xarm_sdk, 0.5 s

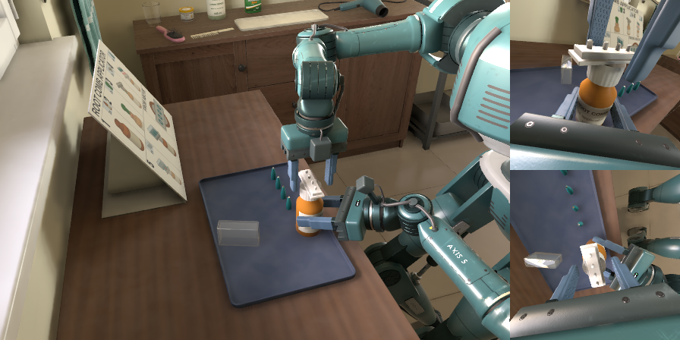R 433 15 131, 1 0 -100, -100 -9 -1, 60. L 438 13 51, 84 -48 -25, -50 -87 0, 52. Base. Camera 608 638 637, -9 -80 -59, -99 14 -4
right.set_servo_cartesian([433.1, 14.9, 131.3, -179.7, 0.2, -84.6])
right.set_gripper_position(462)
left.set_servo_cartesian([437.7, 13.5, 51.3, -179.4, -75.4, -30.6])
left.set_gripper_position(405)
base.move(0.0, 0.0, 0.0)

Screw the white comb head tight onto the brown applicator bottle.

right.set_servo_cartesian([433.9, 15.1, 153.5, -179.6, 0.1, -46.9])
left.set_servo_cartesian([438.7, 14.2, 48.7, -179.5, -75.0, -30.3])
left.set_gripper_position(364)
